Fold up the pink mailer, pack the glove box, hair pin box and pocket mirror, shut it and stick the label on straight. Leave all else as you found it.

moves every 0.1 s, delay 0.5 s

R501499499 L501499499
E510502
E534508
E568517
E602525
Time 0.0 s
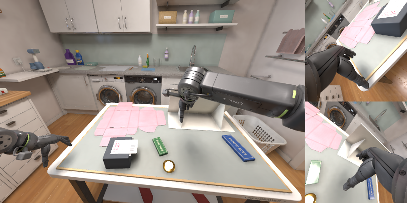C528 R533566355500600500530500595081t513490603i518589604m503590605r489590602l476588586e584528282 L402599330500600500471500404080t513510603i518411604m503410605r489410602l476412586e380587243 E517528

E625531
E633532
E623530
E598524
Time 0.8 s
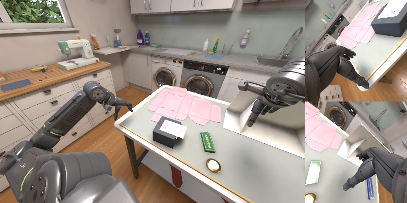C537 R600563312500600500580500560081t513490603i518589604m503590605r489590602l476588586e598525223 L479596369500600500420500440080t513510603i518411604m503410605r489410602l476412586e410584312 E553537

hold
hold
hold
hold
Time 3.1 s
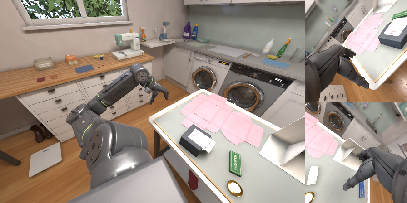C540 R614562289500600500591500541081t513490603i518589604m503590605r489590602l476588586e594524203 L509595371500600500409500459080t513510603i518411604m503410605r489410602l476412586e429583329 E565540

hold
B500502499
B499506497
B497511495
B496516493
R497498500 B495522490
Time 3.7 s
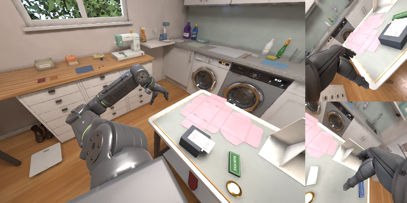C540 R614563289500600500591500541081t513490603i518589604m503590605r489590602l476588586e594524203 L509595371500600500409500459080t513510603i518411604m503410605r489410602l476412586e429583329 E565540

B493528488
B492533485
B491537483
B491541481
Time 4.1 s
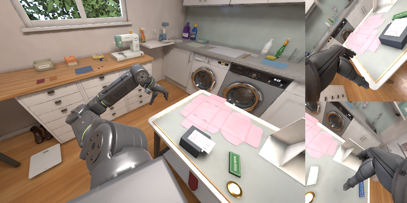C540 R614563290499600500591501541081t513490603i518589604m503590605r489590602l476588586e593524204 L508594371500600500409500458080t513510603i518411604m503410605r489410602l476412586e428583331 E565540

B490546480
B489550478
B488554476
B487557474
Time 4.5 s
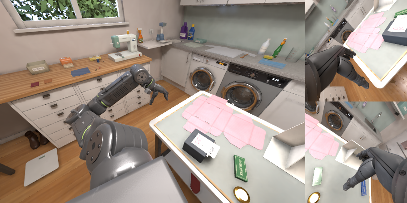C540 R614562290500600500591500541081t513490603i518589604m503590605r489590602l476588586e593524204 L509594371500600500409500458080t513510603i518411604m503410605r489410602l476412586e428583332 E565540

B487560473
B487563472
B486565471
B485566470
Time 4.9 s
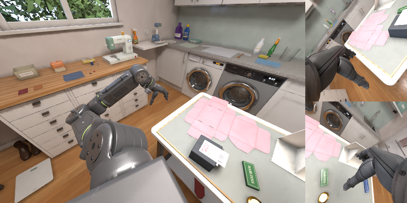C540 R614562290500600500591501541081t513490603i518589604m503590605r489590602l476588586e592524205 L509595371500600500409500458080t513510603i518411604m503410605r489410602l476412586e428583333 E565540

B485568469
B486569469
B486569469
B485568469
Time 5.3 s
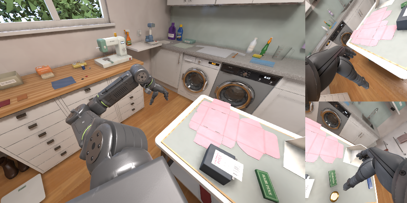C540 R614562290500600500591500541081t513490603i518589604m503590605r489590602l476588586e592524205 L509594371500600500409500458080t513510603i518411604m503410605r489410602l476412586e428583333 E565540

B485568469
B485567470
B486566471
B486564471
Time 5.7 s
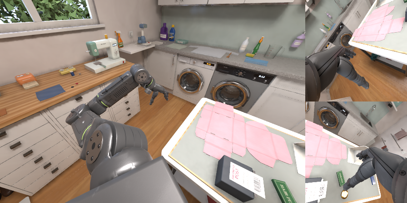C540 R614562290500600500591500541081t513490603i518589604m503590605r489590602l476588586e592524205 L509594371500600500409500458080t513510603i518411604m503410605r489410602l476412586e428583333 E565540

B487562472
B487559473
L500499498 B488555475
B488552477
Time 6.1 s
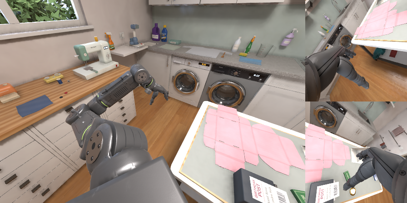C540 R614562289500600500591500541081t513490603i518589604m503590605r489590602l476588586e592524205 L509594371500600500409500458080t513510603i518411604m503410605r489410602l476412586e428583333 E565540

B489548479
B490544480
B491540482
B492535484
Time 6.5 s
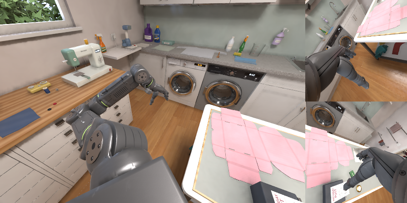C540 R615562289500600500591500541081t513490603i518589604m503590605r489590602l476588586e593524204 L509595371500600500409500458080t513510603i518411604m503410605r489410602l476412586e429583332 E565540

B493530486
B495525489
B496520491
B497514494
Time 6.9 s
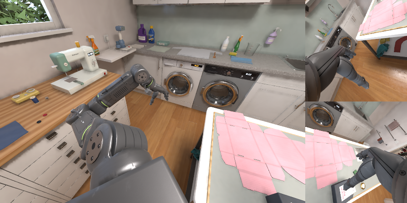C540 R615562289500600500591500541081t513490603i518589604m503590605r489590602l476588586e593524203 L509595370500600500409500458080t513510603i518411604m503410605r489410602l476412586e429583331 E565540

B497508496
B499504498
B500502498
B500504497
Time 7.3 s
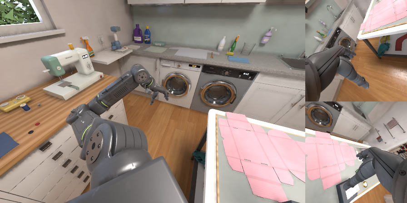C540 R615562289500600500591500541081t513490603i518589604m503590605r489590602l476588586e594524203 L509595370500600500409500458080t513510603i518411604m503410605r489410602l476412586e429583330 E565540

B500507494
B501511492
B501514489
B501517487
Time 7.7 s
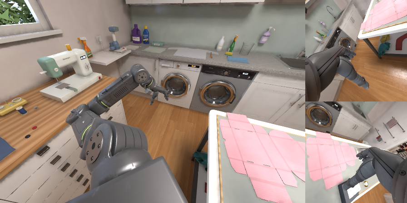C540 R615562289500600500591500541081t513490603i518589604m503590605r489590602l476588586e595524203 L509594370500600500409500458080t513510603i518411604m503410605r489410602l476412586e430583329 E565540

B501520485
B501523483
B501526480
B502529477
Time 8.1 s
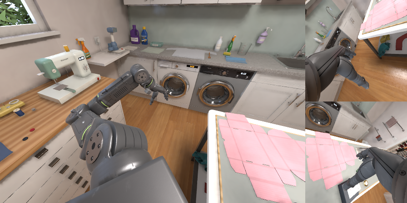C540 R614562290500600500591500541081t513490603i518589604m503590605r489590602l476588586e594524204 L509595371500600500409500458080t513510603i518411604m503410605r489410602l476412586e429583331 E565540

B502532475
B502535474
B503538472
B503540470
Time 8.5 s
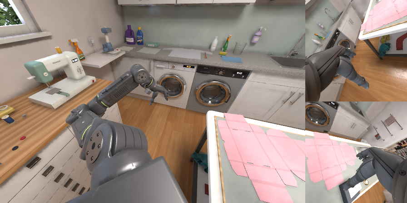C540 R614562290500600500591500541081t513490603i518589604m503590605r489590602l476588586e593524204 L509595371500600500409500458080t513510603i518411604m503410605r489410602l476412586e429583331 E565540

B503543467
B503545465
B504547464
B504549462
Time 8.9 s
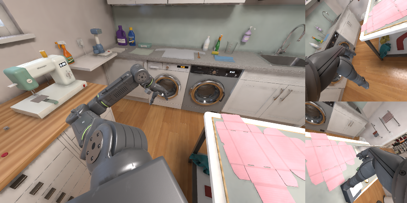C540 R614562290500600500591500541081t513490603i518589604m503590605r489590602l476588586e593524204 L509595371500600500409500458080t513510603i518411604m503410605r489410602l476412586e429583332 E565540

B504552460
B504554459
B504556458
B504558456
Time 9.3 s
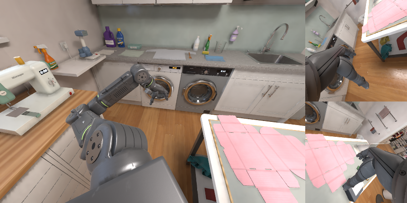C540 R614562290500600500591500541081t513490603i518589604m503590605r489590602l476588586e593524204 L509595371500600500409500458080t513510603i518411604m503410605r489410602l476412586e430583333 E565540

B505560454
B505562453
B506563452
B506564451
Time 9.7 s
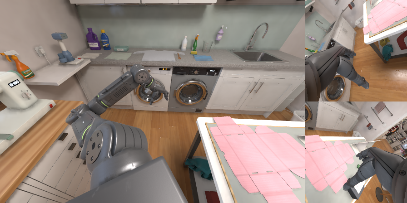C540 R614562290500600500591500541081t513490603i518589604m503590605r489590602l476588586e593524204 L509595371500600500409500458080t513510603i518411604m503410605r489410602l476412586e430583333 E565540

B506565450
B505566449
B506567448
B506569448
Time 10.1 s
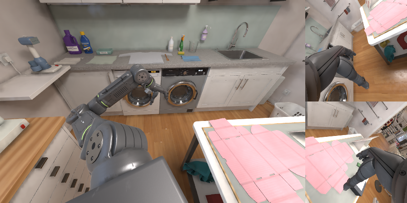C540 R614562290500600500591500541081t513490603i518589604m503590605r489590602l476588586e593524205 L509595371500600500409500458080t513510603i518411604m503410605r489410602l476412586e430583334 E565540

B506570448
B506570447
B507570446
B507570446
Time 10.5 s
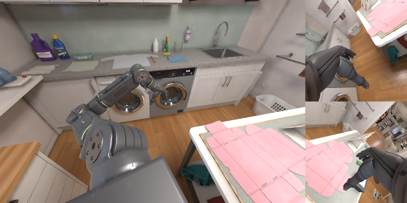C540 R614562290500600500591500541081t513490603i518589604m503590605r489590602l476588586e593524204 L509595371500600500409500458080t513510603i518411604m503410605r489410602l476412586e430583334 E565540

B506570446
B506570446
B506570446
B506570446
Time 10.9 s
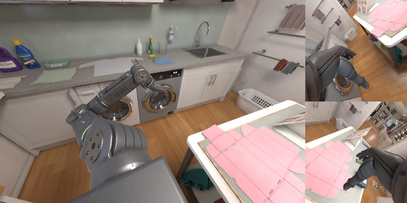C540 R614562290500600500591500541081t513490603i518589604m503590605r489590602l476588586e593524204 L509595371500600500409500458080t513510603i518411604m503410605r489410602l476412586e430583334 E565540

B506570447
B507570447
B507569448
B506568448
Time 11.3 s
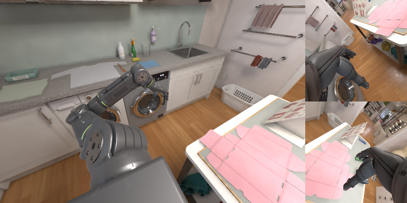C540 R614562290500600500591500541081t513490603i518589604m503590605r489590602l476588586e593524204 L509595371500600500409500458080t513510603i518411604m503410605r489410602l476412586e430583334 E565540

B505566449
B505565450
B506564451
B506563452
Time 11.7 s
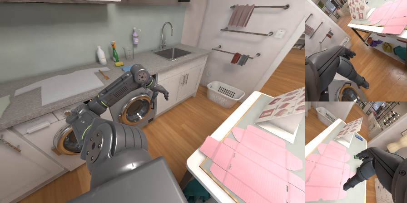C540 R615562290500600500591500541081t513490603i518589604m503590605r489590602l476588586e593524204 L509595371500600500409500458080t513510603i518411604m503410605r489410602l476412586e430583334 E565540

B505562453
B505560454
B505558455
B505556457
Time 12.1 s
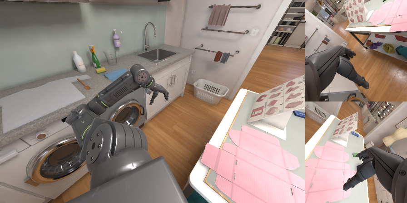C540 R614562289500600500591500541081t513490603i518589604m503590605r489590602l476588586e593524204 L509595371500600500409500458080t513510603i518411604m503410605r489410602l476412586e430583334 E565540

B504555458
B504553460
B504550462
B504548464
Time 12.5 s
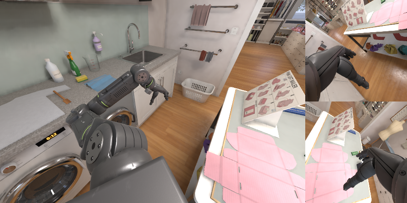C540 R614562289500600500591500541081t513490603i518589604m503590605r489590602l476588586e593524204 L509595371500600500409500458080t513510603i518411604m503410605r489410602l476412586e430583333 E565540

B503546465
B503543467
B503540469
B502538471
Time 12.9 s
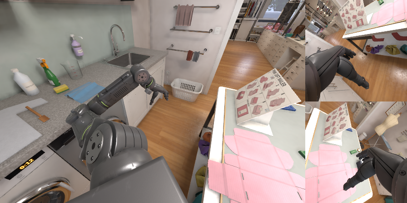C540 R614562289500600500591500541081t513490603i518589604m503590605r489590602l476588586e593524204 L509595371500600500409500458080t513510603i518411604m503410605r489410602l476412586e430583332 E565540

B502536473
B502533475
B502529477
B502526479
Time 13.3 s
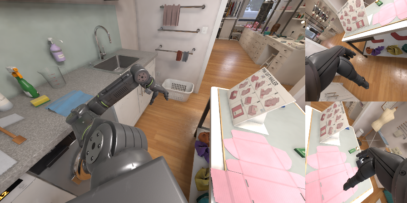C540 R614562289500600500591500541081t513490603i518589604m503590605r489590602l476588586e594524203 L509595371500600500409500458080t513510603i518411604m503410605r489410602l476412586e430583332 E565540

B501524482
B501521484
B501518487
B501515489
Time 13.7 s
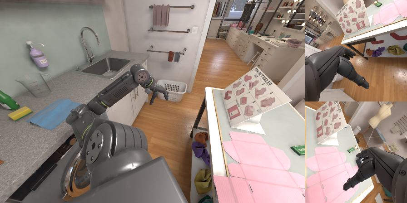C540 R614562289500600500591500541081t513490603i518589604m503590605r489590602l476588586e594524203 L509595371500600500409500458080t513510603i518411604m503410605r489410602l476412586e430583331 E565540

B500512491
B500508493
B501505496
hold
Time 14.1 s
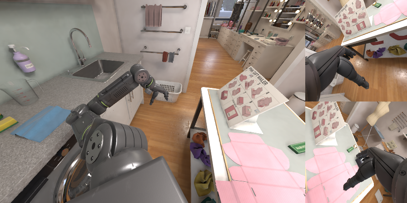C540 R614562289500600500591500541081t513490603i518589604m503590605r489590602l476588586e594524203 L509595371500600500409500459080t513510603i518411604m503410605r489410602l476412586e429583330 E565540

hold
hold
hold
hold
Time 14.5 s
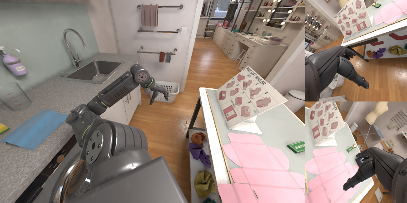C540 R614562289500600500591500541081t513490603i518589604m503590605r489590602l476588586e595524202 L509595370500600500409500458080t513510603i518411604m503410605r489410602l476412586e429583329 E565540

hold
hold
E499500
E485501
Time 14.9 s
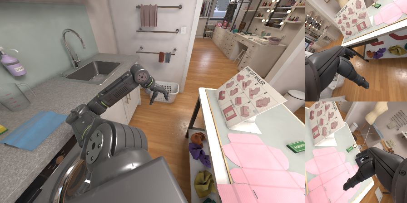C540 R614562289500600500591501541081t513490603i518589604m503590605r489590602l476588586e594524203 L509595371500600500409500459080t513510603i518411604m503410605r489410602l476412586e429583329 E565540

E458502
E424503
E391504
E366505
E352506
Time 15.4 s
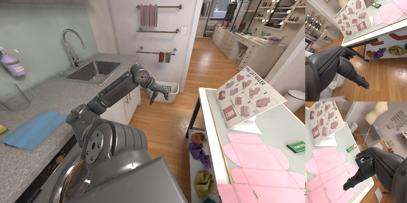C540 R614562290500600500591500541081t513490603i518589604m503590605r489590602l476588586e594524203 L508595371500600500409500458080t513510603i518411604m503410605r489410602l476412586e429583329 E565540

E352506
E364506
E388505
E421503
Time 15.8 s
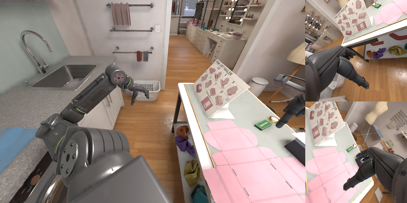C541 R591562323500600500574500568081t513490603i518589604m503590605r489590602l476588586e599523234 L465594367500600500427500432080t513510603i518411604m503410605r489410602l476412586e402583303 E547541

hold
hold
hold
hold
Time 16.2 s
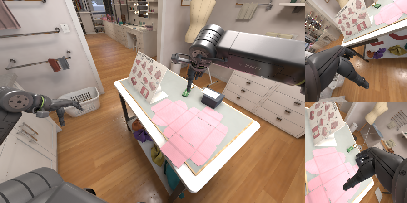C542 R523562359500600500522500598081t513490603i518589604m503590605r489590602l476588586e580523291 L395594324500600500478500402080t513510603i518411604m503410605r489410602l476412586e379582236 E512542

hold
hold
hold
B499497503
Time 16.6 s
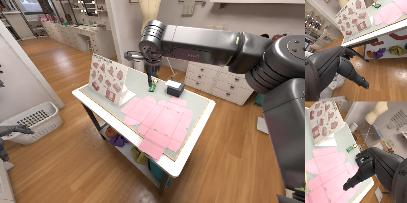C543 R496562362500600500502500600081t513490603i518589604m503590605r489590602l476588586e566523307 L378594301500600500499500400080t513510603i518411604m503410605r489410602l476412586e381582211 E500543

B497486513
B495475524
B494472527
B496480518
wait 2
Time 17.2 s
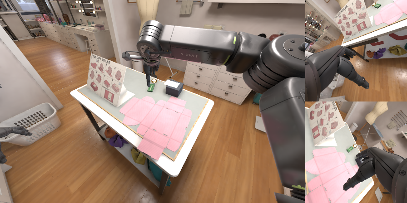C543 R496562362500600499501501600081t513490603i518589604m503590605r489590602l476588586e567523307 L378594301500600500499500400080t513510603i518411604m503410605r489410602l476412586e383582210 E500543

hold
hold
hold
hold
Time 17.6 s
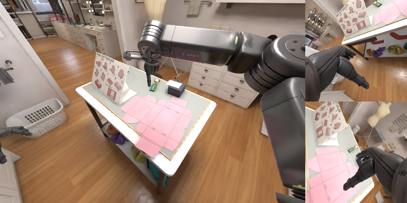C543 R496561362499600500501500600081t513490603i518589604m503590605r489590602l476588586e563523308 L377593301499600500499500400080t513510603i518411604m503410605r489410602l476412586e379582212 E500543

hold
hold
hold
hold
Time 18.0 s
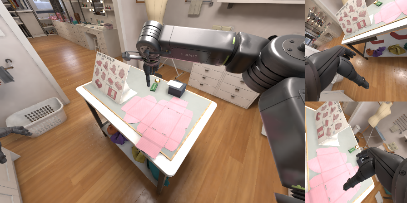C543 R496562362501600499501501600081t513490603i518589604m503590605r489590602l476588586e567523307 L378594301500600500499500400080t513510603i518411604m503410605r489410602l476412586e383582211 E500543

hold
hold
R500501498499500501500
R496505496497500505500
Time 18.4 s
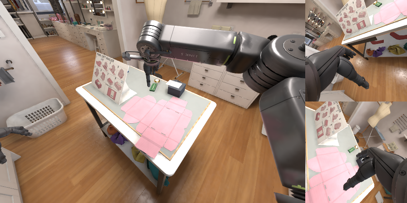C543 R496562362500600499501501600081t513490603i518589604m503590605r489590602l476588586e566523307 L378594301500600500499500400080t513510603i518411604m503410605r489410602l476412586e381582211 E500543

R489512491492501511500e502508503
R481520484485502520500e506514504
R472526475477504530500e509520505
R463528467469507539500e512527506
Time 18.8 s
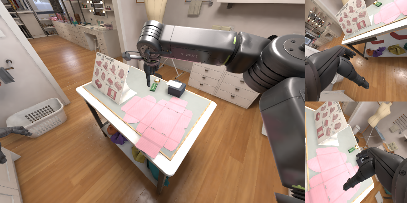C543 R496562362500600500501500600081t513490603i518589604m503590605r489590602l476588586e566523307 L378594301500600500499500400080t513510603i518411604m503410605r489410602l476412586e381582211 E500543

R457524461460512548500e515533506
R453513459451519555500e519541505
R455499463441527560500e520547504
R463484476431535563500e523553501
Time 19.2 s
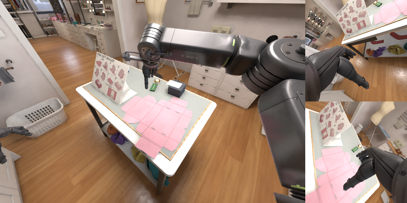C543 R492566359487599490502510599081t513490603i518589604m503590605r489590602l476588586e567527308 L378594301500600500499500400080t513510603i518411604m503410605r489410602l476412586e382582211 E500543

R476474496422542564500e526556497
R495472521412549563500e526560493
R517483547404554561500e527561488
R541507567397557558500e529562482
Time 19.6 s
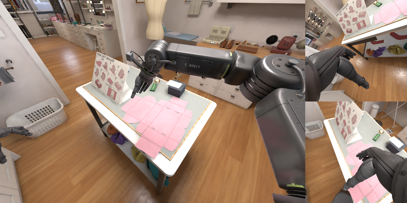C543 R476572346438567459498551586081t513490603i518589604m503590605r489590602l476588586e573538310 L378594301500600500499500400080t513510603i518411604m503410605r489410602l476412586e382582211 E500543

R563541577393560554500
R580579572390561549500
R590612554390561544500e527555468
R594614529397560543500e526548466
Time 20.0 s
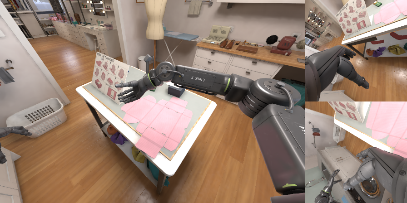C543 R466562346405476480471592526081t513490603i518589604m503590605r489590602l476588586e580555308 L378594301500600500499500400080t513510603i518411604m503410605r489410602l476412586e381582211 E500543

R592595506407558540500e526538466
R585569486419555536500e525530467
R575550470428551531500e523523469
R563540457436545526500e520518471
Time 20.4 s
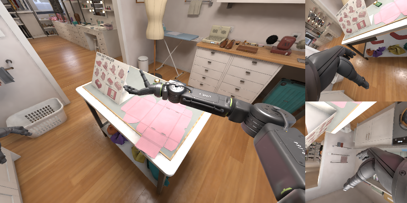C543 R486573372450465579419550470081t513490603i518589604m503590605r489590602l476588586e589573301 L378594301500600500499500400080t513510603i518411604m503410605r489410602l476412586e381582211 E500543

R552531450444538521500e518514474
R542524449452531516500e515510477
R533516453461524511500e512508481
R524510461470518508500e509505485
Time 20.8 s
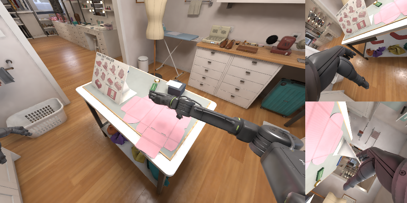C543 R516605376505550587401491511081t513490603i518589604m503590605r489590602l476588586e597584290 L378594301500600500499500400080t513510603i518411604m503410605r489410602l476412586e381582211 E500543

R516506471479512505500e506503490
R510503482487507502500e503502495
hold
hold
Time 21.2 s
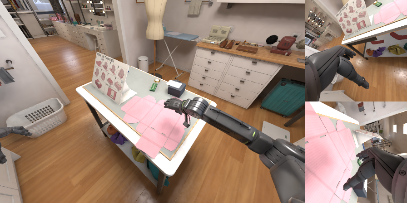C543 R532617360514591538418489556081t513490603i518589604m503590605r489590602l476588586e603587282 L378594301500600500499500400080t513510603i518411604m503410605r489410602l476412586e381582211 E500543

R501499498
hold
hold
hold
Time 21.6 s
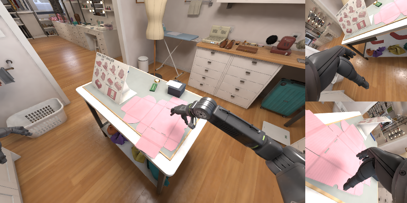C543 R537620350512598514426499568081t513490603i518589604m503590605r489590602l476588586e604589279 L378594301500600500499500400080t513510603i518411604m503410605r489410602l476412586e381582211 E500543

hold
R501499498
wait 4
L520508497502503500500e503496488
L539517495504505499500e509500481
